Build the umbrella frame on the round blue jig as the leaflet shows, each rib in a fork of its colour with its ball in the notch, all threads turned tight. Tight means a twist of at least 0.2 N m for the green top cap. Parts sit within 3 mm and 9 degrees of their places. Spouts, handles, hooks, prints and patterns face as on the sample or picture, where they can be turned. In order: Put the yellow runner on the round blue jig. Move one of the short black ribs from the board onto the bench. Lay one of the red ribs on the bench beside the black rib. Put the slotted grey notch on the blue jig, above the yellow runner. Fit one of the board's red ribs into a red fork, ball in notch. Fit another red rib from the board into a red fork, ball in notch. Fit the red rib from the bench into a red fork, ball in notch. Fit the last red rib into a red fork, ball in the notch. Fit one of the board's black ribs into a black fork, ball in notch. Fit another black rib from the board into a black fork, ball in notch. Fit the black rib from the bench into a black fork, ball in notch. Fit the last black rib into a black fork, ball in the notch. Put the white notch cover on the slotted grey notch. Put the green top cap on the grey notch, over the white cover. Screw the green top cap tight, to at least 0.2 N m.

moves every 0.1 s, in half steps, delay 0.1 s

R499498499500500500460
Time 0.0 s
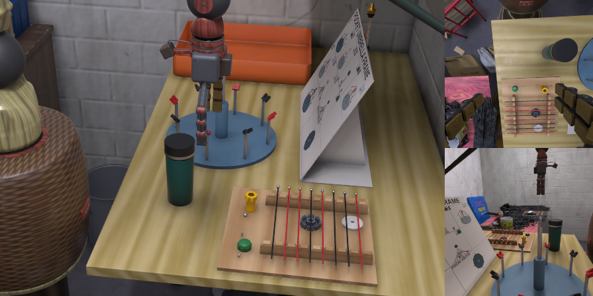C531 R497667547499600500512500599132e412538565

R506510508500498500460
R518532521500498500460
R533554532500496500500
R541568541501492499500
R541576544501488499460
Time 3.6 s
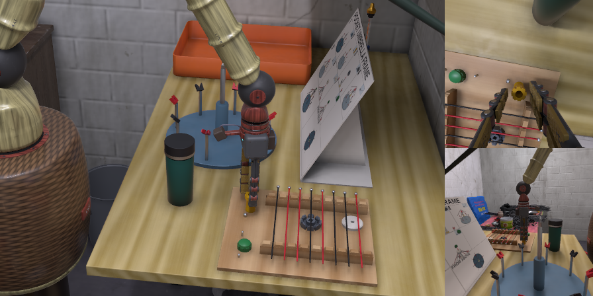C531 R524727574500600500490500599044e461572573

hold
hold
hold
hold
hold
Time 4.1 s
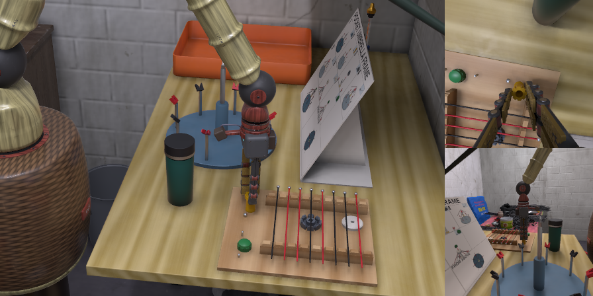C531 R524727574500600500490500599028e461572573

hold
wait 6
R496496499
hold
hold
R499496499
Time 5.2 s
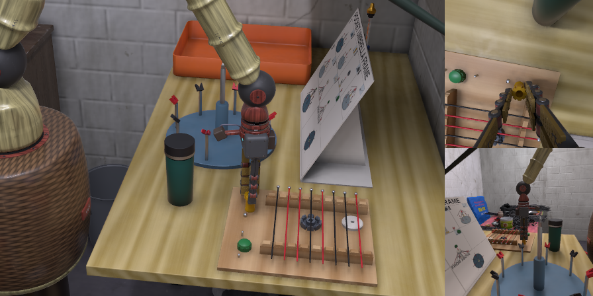C531 R523727574500600500490500599027e461572573

R499492499
R497470500
R497444506500502500500
R494422525500504500500
R489418548500506500500
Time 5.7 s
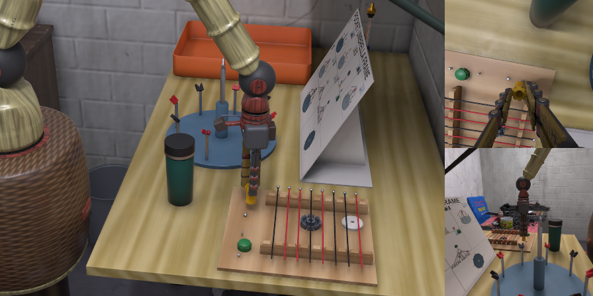C531 R523717576500600500491500600027e456566574

R486424571500508500500
R485434584500510503500
R485440589501512501500
R486440588501514501500
R483440588501514501500
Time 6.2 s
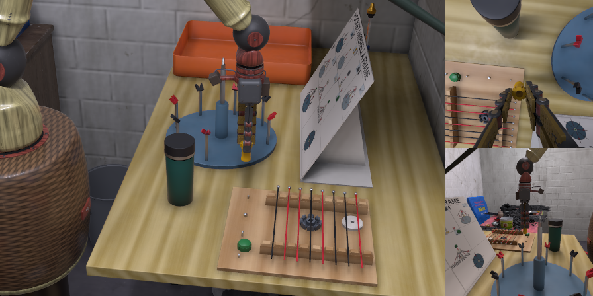C531 R520699598500600499501501600027e445556584

R483440588503514500500
R485440589503514500500
R485438589501514501500
R483440591501514501500
R485442589501514501500
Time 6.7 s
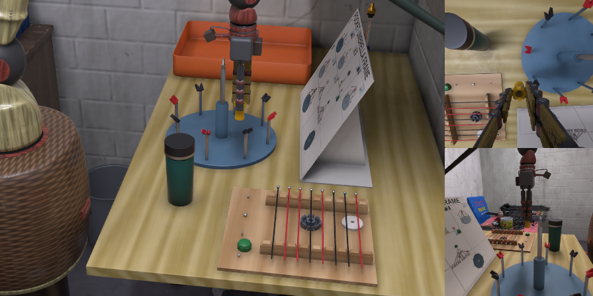C531 R516684622500600499514501599027e437551593

R485440589503514500500
R483440588501512499500
R483438588500512500500
R483440588501512501500
R485446584501510501500
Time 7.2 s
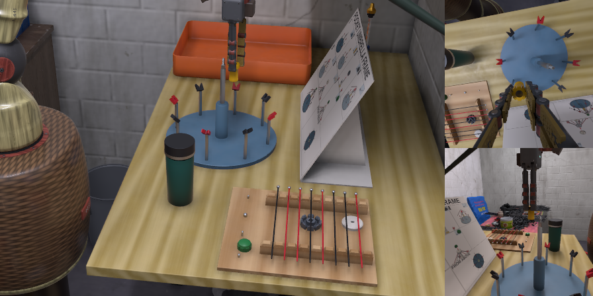C531 R512668647500600499526501597027e431549600

R485454575501506501500
R489470559503504500500
R490486541
R493494518
R497494503
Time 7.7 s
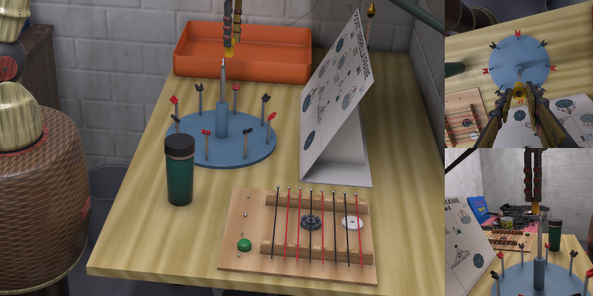C531 R510662661500600500529500596027e431550606

R497496497500500500500
hold
hold
R484502501
R475506503
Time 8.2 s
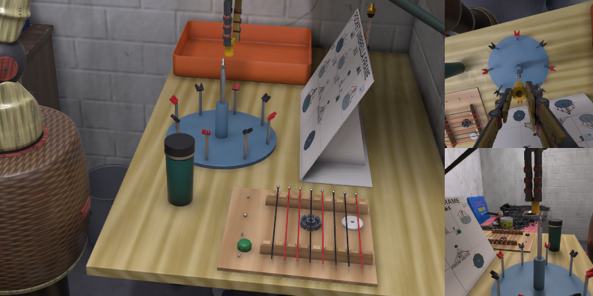C531 R509663662500600500529501596027e430550606

R477508503
R489510500
R496518496
R499524496
R499528499
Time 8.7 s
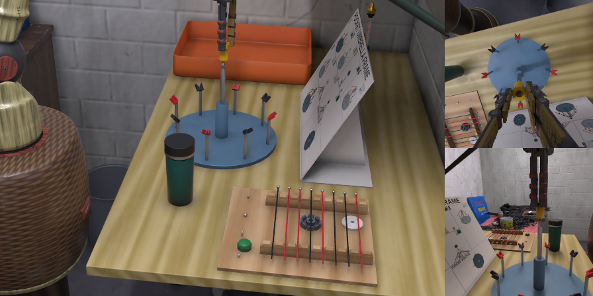C531 R507668662500600499529501596027e430550607

R496530499
R496530499
R496534499
R497552497
R499568499
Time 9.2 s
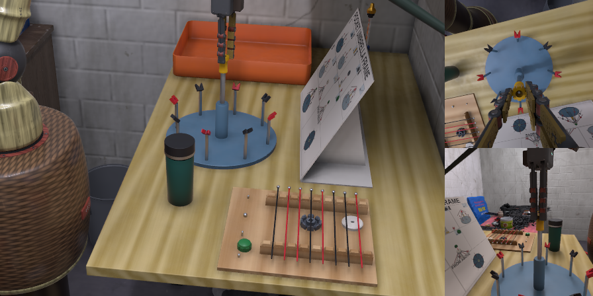C531 R506678662500600499529501596027e434554609

R499574499
R499572499
R497558497
R497540497
R497528497
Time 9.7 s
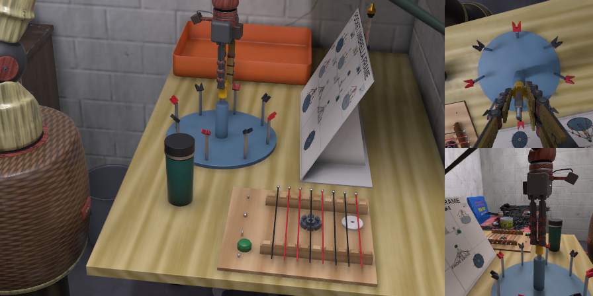C531 R506696662500600499529501596027e440561613

R499522499
R499510499
hold
hold
R497498497500500500517
hold
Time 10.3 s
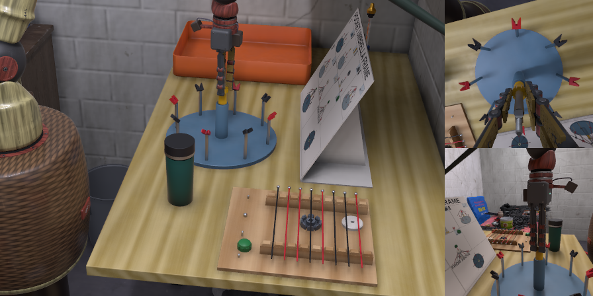C531 R507699662500600499529501596027e441562614

hold
hold
hold
R496496499
R497482500
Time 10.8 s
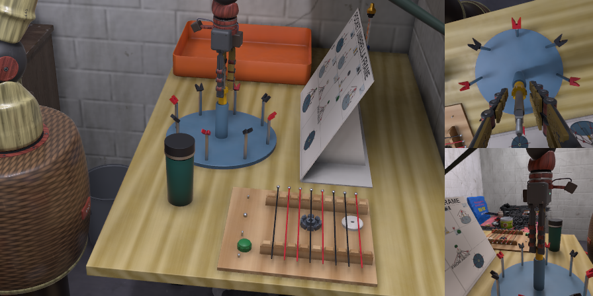C531 R506700662500600499529501596044e441562614

R499458499
R499436499
R497428497
R497428497
R497430497
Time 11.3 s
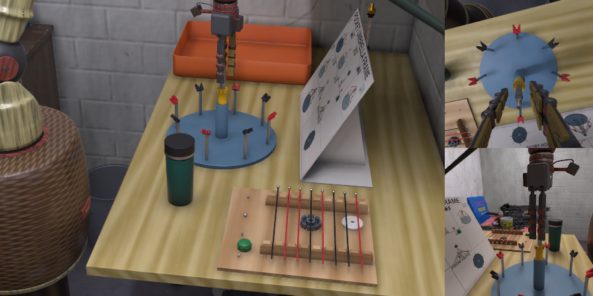C531 R506685662500600500529500596044e436556611

R500430494
R504430490
R513440473500504500468
R525456449500508500500
R538488425500516500500
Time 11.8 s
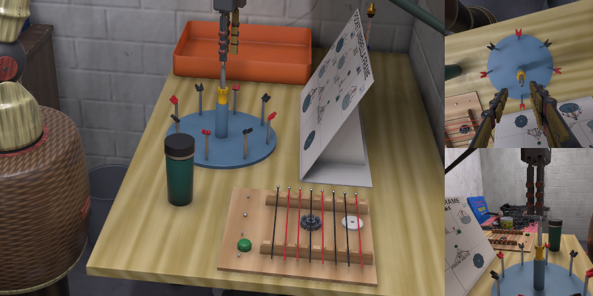C531 R510670657500600500532500595044e432551605

R545522415500524500500
R546548414500532500500
R546554416499536499500
R542552421499538499500
R538548425499538499500
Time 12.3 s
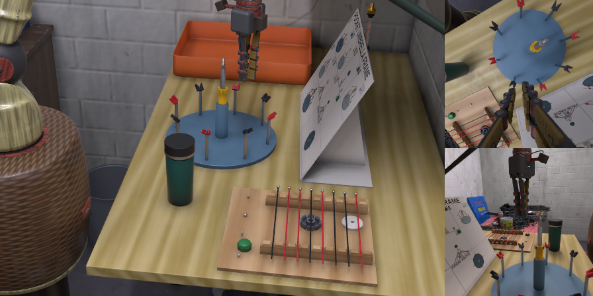C531 R523681635499600500558500582012e441555598

R538546428499538499500
R536544429499538499500
R535544431499538499500
R535542433500538497500
R535542433500538497500
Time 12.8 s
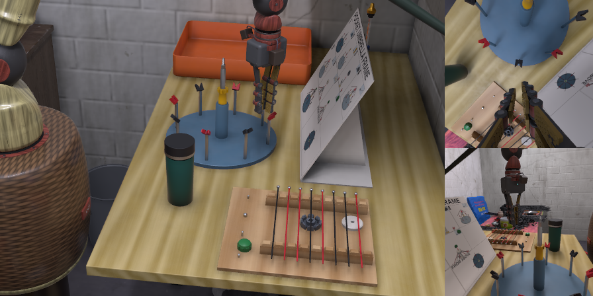C531 R533694616499600500583501556012e452562592

R534542432500538500500
R535544433500538500500
R536544432499538499500
R536546429499538499500
R539544426500538497500
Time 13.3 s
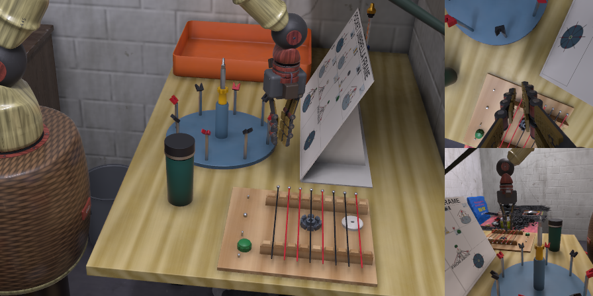C531 R544707598499600500597501524012e462571585

R542546421500538497500
R545548415499538499500
R545546415499532499500
R543542419500526497500
R535532433500520497500
